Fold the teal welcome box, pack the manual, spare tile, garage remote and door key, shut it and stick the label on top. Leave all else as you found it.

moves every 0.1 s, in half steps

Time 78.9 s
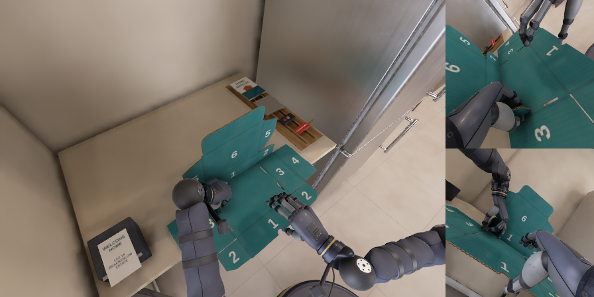C553 R536659309455570556456429554090t515492624i521597626m504597625r488598622l472598606e648656288 L492666318487599498427489432000t506465624i520453619m504452618r488389621l472396603e497630232

R479436531487500489500t500503500e458494524
R469442544480500483500t500506501e439490533
R457456553475500479500t501509502e426486535 Li501504499
R452472558473500479500t503511502e422480533
R448490561476500482500t503512502e428476533
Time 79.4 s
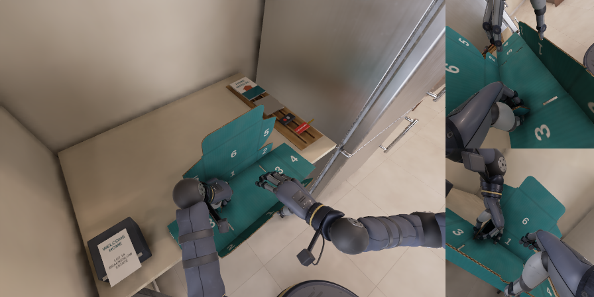C553 R528648320468586540446448566091t513492623i521597626m504597625r488598622l472598606e633653296 L492666319487599498427489432000t506465624i522452620m503452618r487389621l472396603e497630232

R450504564480500485500t504512502
R455520561485500489500t504511502 Li499504498
R460532552492500493500t504510502
R474526534497500497500t504509502
R493508516
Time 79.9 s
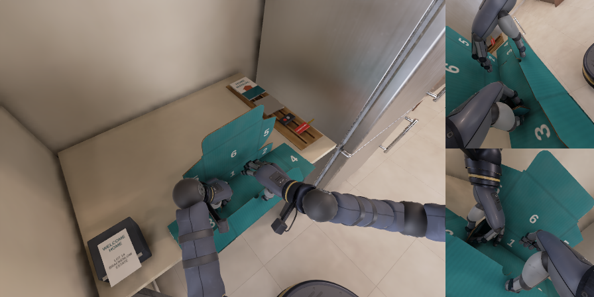C553 R520652331474591531442459571084t515498625i521597626m504597625r488598622l472598606e622648302 L492666319487599498427489432000t506465624i521452620m503451618r487389621l472396603e497630232

R513476504497500497500t504506501
R534450500493502496500e507484532
R552444502493502496500t501504501e520476549
R559454505496500494500t499502501e529482541
R541476503t498498500
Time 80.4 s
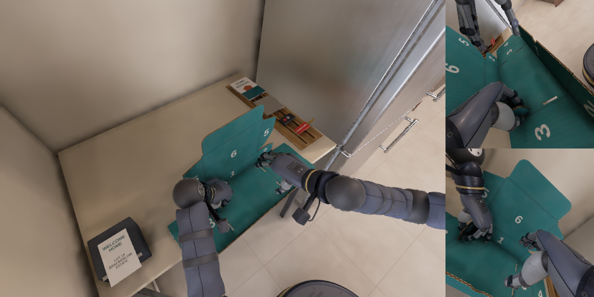C553 R530642330477593528441464573080t518502626i521597626m504597625r488598622l472598606e626645309 L492666319487599498427489432000t506465624i521452621m503451618r487389621l472396603e497630232

R514492502t497495499
Rt498495499
R497502503498500499500
R499504504
hold
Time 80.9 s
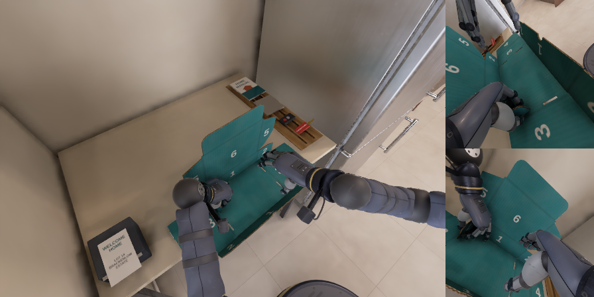C553 R532640330478594527441465573085t516497625i521597626m504597625r488598622l472598606e627645310 L492666319487599498427489432000t506465624i521452620m503451618r487389621l472396603e497630232

hold
hold
R496504505
R496506507
hold
R498504506
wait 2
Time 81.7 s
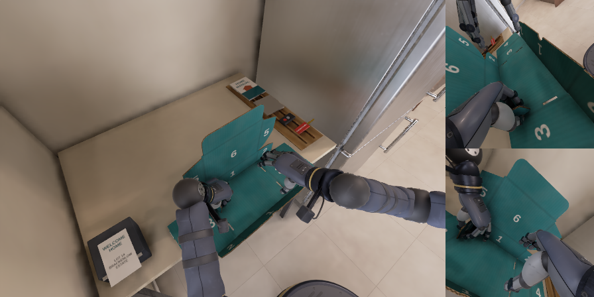C553 R532641330478594527441465573085t516497625i521597626m504597625r488598622l472598606e627645310 L492666319487599498427489432000t506465624i521452620m503451618r487389621l472396603e497630232

R525508540497500497500 L503530490489504501500
R555512577495502496500 L507530485489508501500
R570514594493502496500 L511528480489510503500
R569512590494502494500 L512530477
R568510588494502494500e570476531 L506532483491506501500
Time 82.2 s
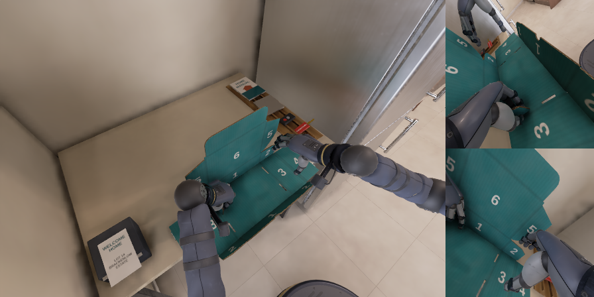C553 R546643348482596523441471575085t516497625i521597626m504597625r488598622l472598606e641642315 L493666317486599498425488435000t506464623i521451621m503451618r485387621l472396603e496631230

R562512581495502496500e567474528 L499534491
R538508552 L497534495
R512506521
hold
R496504501499500497500
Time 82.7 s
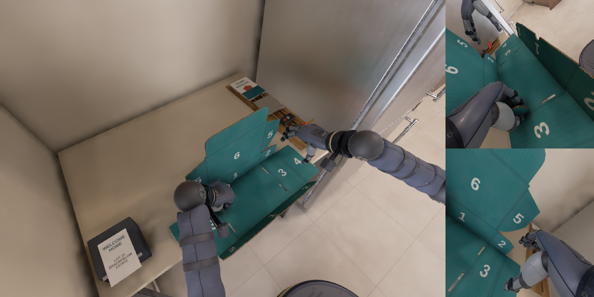C553 R555644358483596521441473576085t516497625i521597626m504597625r488598622l472598606e650639319 L493666317487599499424489436000t506464623i521451621m503450618r484387621l472396603e497631230

R496502501
hold
R498508508
R505536525500502500500
R510566545500504500500
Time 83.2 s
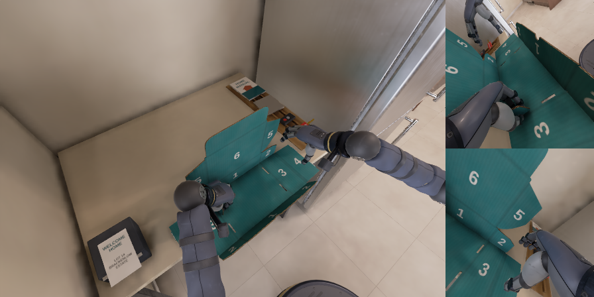C553 R556649361484597521441474577085t516497625i521597626m504597625r488598622l472598606e651639318 L493666317487599499424489436000t506464623i521451621m503451618r484387621l472396603e497631230

R493572559
R470560553500502500500
R449536509
R445518457
R475506429
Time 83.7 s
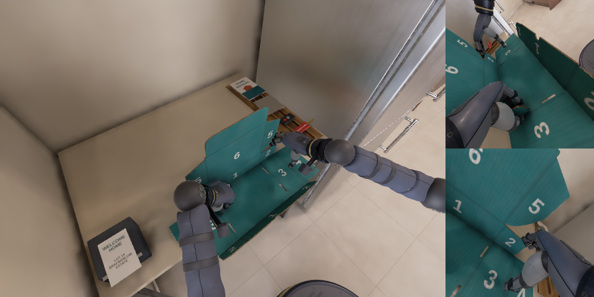C553 R548659364484596521442474577085t516497625i521598626m504597625r488598622l472598606e645642315 L493666317487599499424489436000t506464623i521451621m503450618r485387621l472396603e497631230

R508502418
R505502415e510520470
R476502419e481518473
R445504436i501498500e449516477
R424504456e426510482
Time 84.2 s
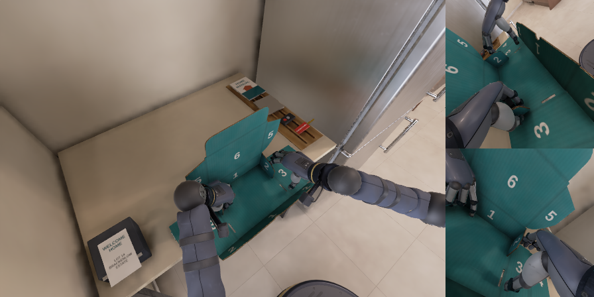C553 R542659342484596521443473578085t516497625i520597625m504597625r488598622l472598606e642647308 L493666317487599499424489436000t506464623i521451621m503450618r485387621l472396603e497631230

R413504484i502498500e418498494
R417502511i502499500
R448502517
R485498508i500501500
R526470498m501504500
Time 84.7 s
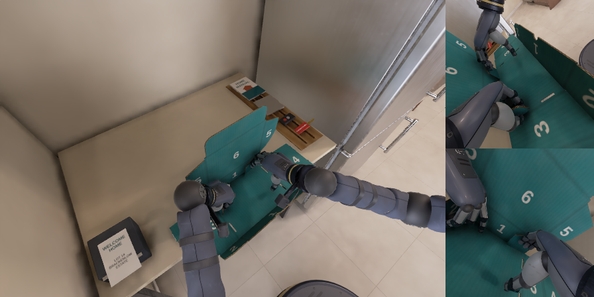C553 R529659342484596521443473578083t516497625i522596625m503594625r488598622l472598606e627646307 L493666317486599499424489436000t506464623i521451621m503451618r484387621l472396603e497631230

R558440496i499501500m501504500
R573428507508500507500
R576430519515500511500
R578448511517500512500m500499500
R580468494514500509500e588496501
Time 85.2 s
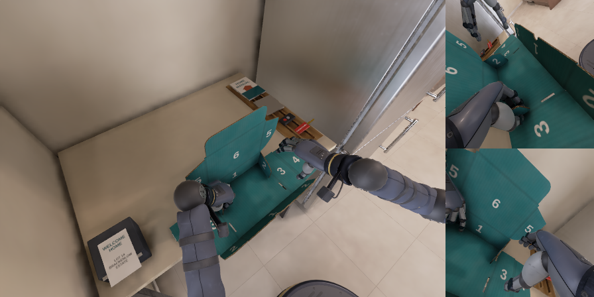C553 R550641343476592531445461574085t516497625i521597625m504598625r488598622l472598606e643646310 L493666317487599499424489436000t506464623i521451621m503451618r484387620l472396603e497631230

R585492473
R581516459
R551556473
R513584498
R476562536
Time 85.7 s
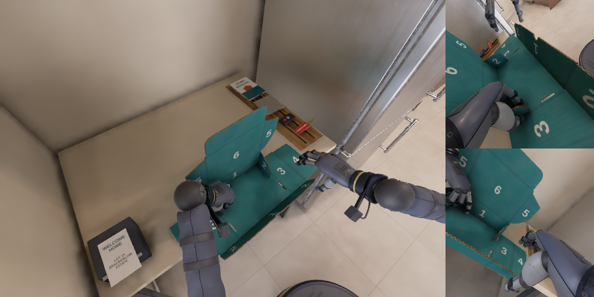C553 R563652337476591533445459573085t516497625i521597625m504597625r488598622l472598606e664647302 L493666317486599499424489436000t506464623i521451621m503451618r484387620l472396603e497631231

R450520564e462494527
R430496567e434492540
R420492552e422496531
R414490518t500501500e413504514
R415490483e415508497
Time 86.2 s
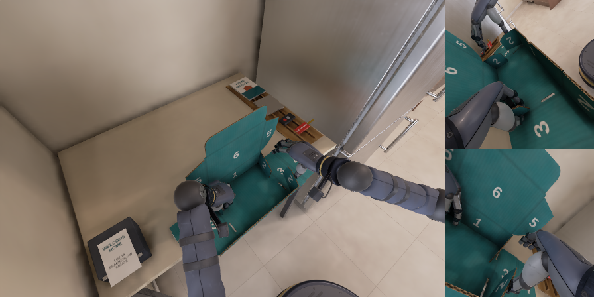C553 R544650348476591533445459573087t514495624i521597625m504597625r488598622l472598606e647646309 L493666317486599499424489436000t506464623i521451621m503451618r484387620l472396603e497631230

R435490447t501502500
R459492432t502502500
R480498451
R497502491t503500500
R520502540t502499500
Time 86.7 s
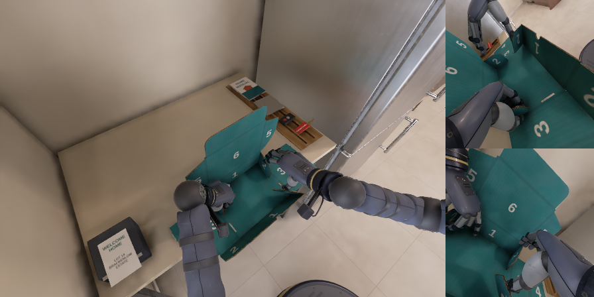C553 R538648338476591533445459573084t515498624i521597625m504597625r488598622l472598606e636649305 L493666317486599499424489436000t506464623i521451621m503451618r484387620l472396603e497631231

R545500574
R573492566e582480533
R588486539t499499500
R560488515
R519498506500500500500
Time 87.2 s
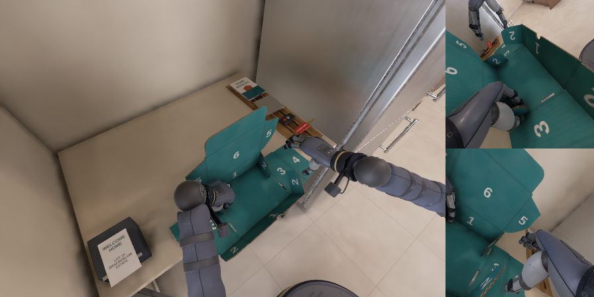C553 R555645349475591533446459573086t515496624i521597625m504597625r488598622l472598606e653644310 L493666317486599499424489436000t506464623i521451621m503451618r484387620l472396603e497631230

hold
hold
hold
hold
R535526490498494499500 L500532494488502504500
R574552480497490497500 L500530494485502506500
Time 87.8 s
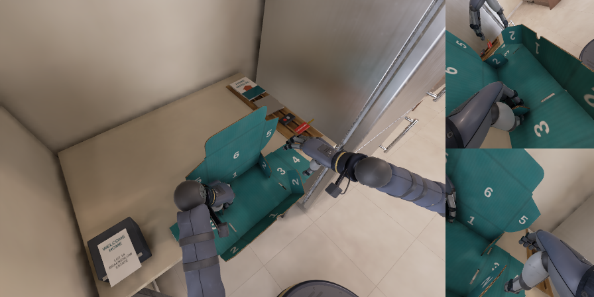C553 R557647348475591532444459572086t515496624i521597625m504597625r488598622l472598606e658644309 L493666317486599499424488436000t506464623i521451621m503450619r484386620l472396603e497631230

R594562476497488497500 L502528494483502507500
R592562475496488499500 L501528496482502509500
R589564472497490497500e618450467
R583568472e601452461 Li500505498
R564580479498498499500
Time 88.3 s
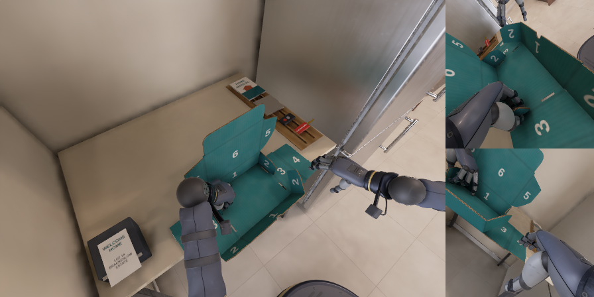C553 R580662341474592529437462568086t515496624i521597625m504597625r488598622l472598606e690634300 L493665317483598496425484436000t506464623i521451621m503450619r485385620l472396603e496630231

R545594485 Li500504498
R524606491 Lr502503501
R506606500
R484576522
R467536544
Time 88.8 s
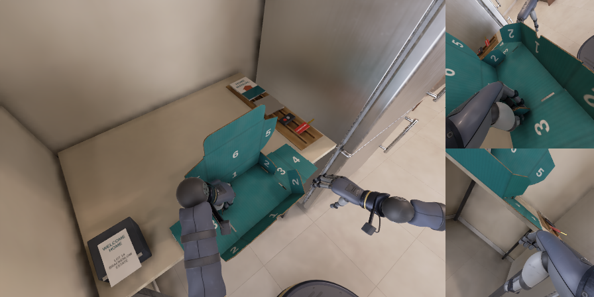C553 R587688339474592528437462568086t515496624i521597625m504597625r488598622l472598606e691638287 L493666317483598496425484436000t506464623i523451621m503450619r485385619l472396603e496630231

R471492545500500500500
R485458533502500501500e496484543
R501434523e517468539
R507422517503500503500e523464533
R497420510504500508500m500501500
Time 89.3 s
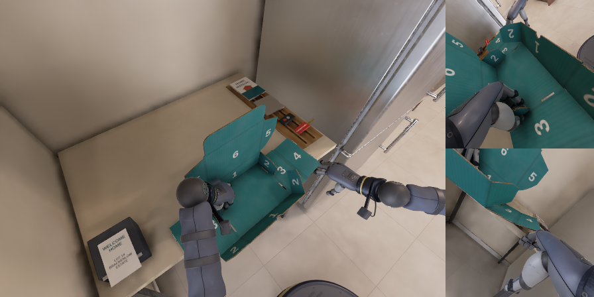C553 R584676347473592530438460567086t515496624i521597625m504597626r488598622l472598606e691634297 L493666317483598496425484436000t506464623i523451621m503450619r485385619l472396603e496630231

R482422505503500509500
R467424498503500509500
R458428493505500510500
R449442477506500515500
R440458464506500519500i500502500
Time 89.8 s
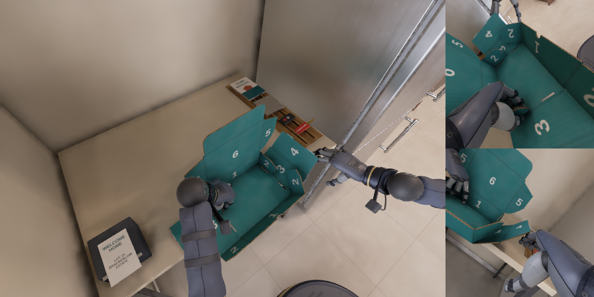C553 R576657344464587534442450565086t515496624i521596626m504598626r488598622l472598606e687636300 L493666317483598496425484436000t506464623i523451621m503450619r485385619l472396603e496630231

R435470455506500519500e449554464
R433478455506498519500e445552461
R428486457508498520500e441550455
R425494465507500517500
R422496489506502508500i501500499
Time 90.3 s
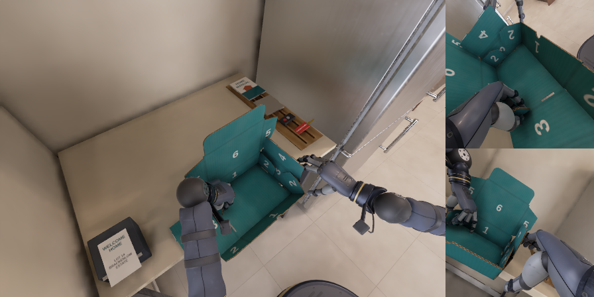C553 R557650333449576539452437561086t515496624i520597626m504598626r488598622l472598606e670650289 L493666317483598496425484436000t506464623i523451621m503450619r485385619l472396603e496630231

R424498515504502499500
R450500517i502501499
R476504509t504503501
Rt504505501
R494504504500500500500t505506502
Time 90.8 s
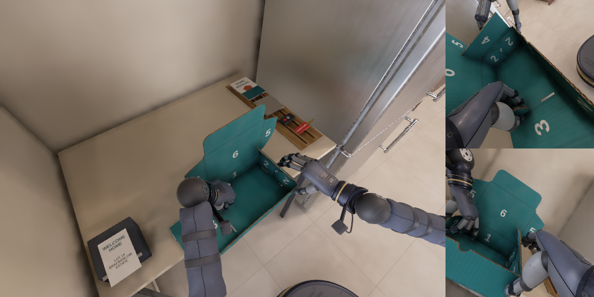C553 R547649335450575542453435560090t512492623i520596625m504598626r488598622l472598606e659654290 L493666317483598496425484436000t506464623i523451621m503450619r485385619l472396603e496630231

Rt505507502i503502501
R495506503t505508502
Rt506509502
Rt506510502i503501500
R491506503499498497500t506510502
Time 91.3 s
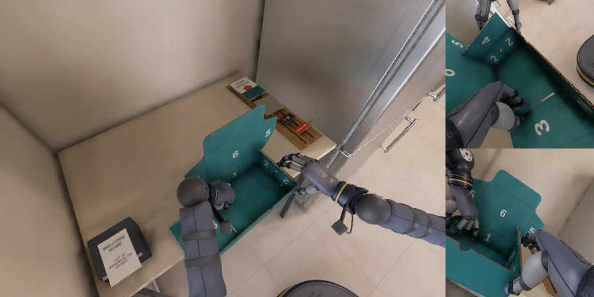C553 R547649335450575542453435560090t513493624i521598626m504598626r488598622l472598606e659654289 L493666317483598496425484436000t506464623i523451621m503450619r485385619l472396603e496630231

R477514494496494486500t506510502
R464520488494488475500t506510502
R469522492493480470500i502500500
R482520496494472473500t504509501i502499500
R501516498494466481500
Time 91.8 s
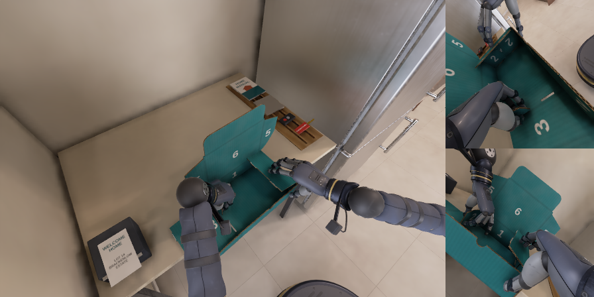C553 R542652332460585533434448554086t517497625i522600625m504598626r488598622l472598606e654650300 L493666317483598496425484436000t506464623i523451621m503450619r484384619l472396603e496630231

R514512496494464487500i501497500
R523510493493462489500t501505501m500499500
R523508493493460489500t498498500i500496501
R518506497495460490500t496494499i499496501
R511506504497462491500t496493499m500497500
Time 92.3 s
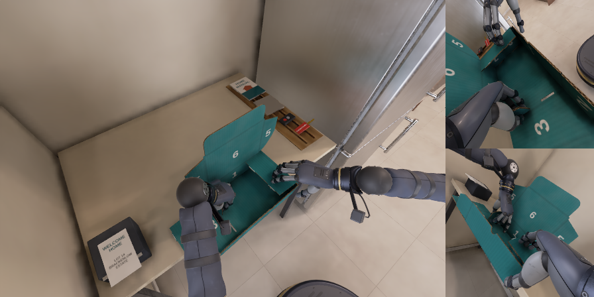C553 R546653329460590517416456532081t518502625i523598625m504599625r488598622l472598606e666636317 L493666317483598496425484436000t506464623i523451621m503450619r485384619l472396603e496630231

R508506509497462491500
R504506512497462491500i499497500m500497500
R504506514497462491500m500496500
R502506513497462491500i499499500
R501508515497462491500
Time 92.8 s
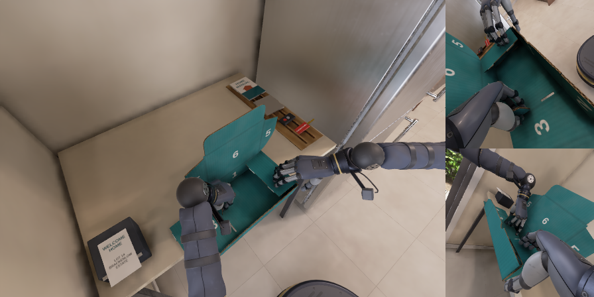C553 R549654330464593503407464501085t515496625i521595625m503598625r488598622l472598606e668618331 L493666317483598496425484436000t506464623i523451621m503450619r485385619l472396603e496630231

R499510516498462493500i500501501m501497501
R494510517500462494500i500501500
R493512516501460492500i500501500
R493514515499460491500
R495516515497462491500m501498500
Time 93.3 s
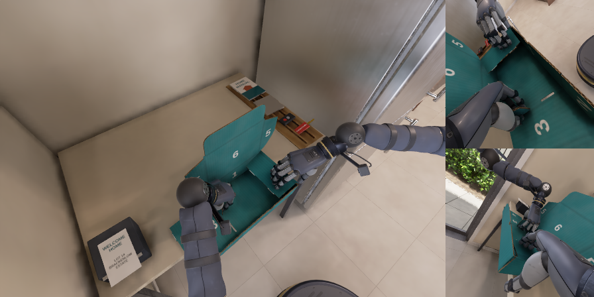C553 R549656334471595491410470469085t515496625i521597626m504597625r488598622l472598606e660613336 L493666317483598496425484436000t506464623i523451621m503450619r485385619l472396603e496630231

R495518515494462485500
R496520513493464483500
R495522509494468479500
R496524507496474473500
R494526506500482466500
